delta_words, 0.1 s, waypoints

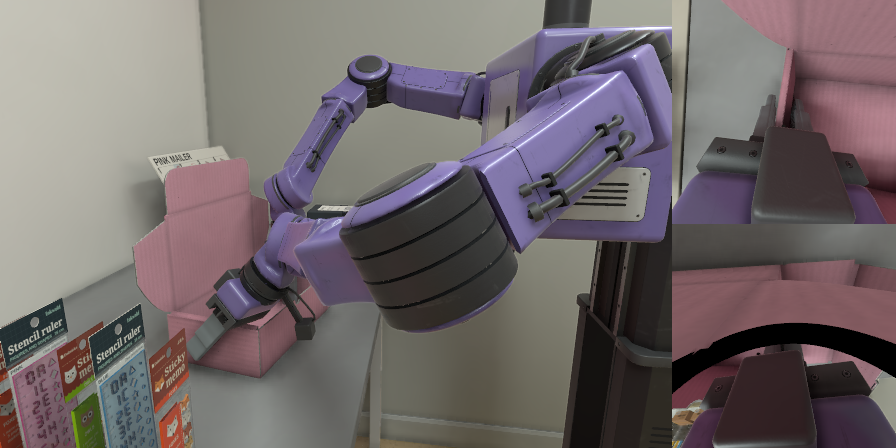R -89 343 832, -1 100 0, 23 0 97, 6. L -193 322 605, -67 74 7, 35 23 91, 25. Base. Camera 358, 0 23 97, 100 1 0

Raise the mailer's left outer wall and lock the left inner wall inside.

R left 1 down 10 away 2 tipaway 0 close 6 L left 5 down 28 away 1 tipaway 4 tipright 1 close 3 B500500500
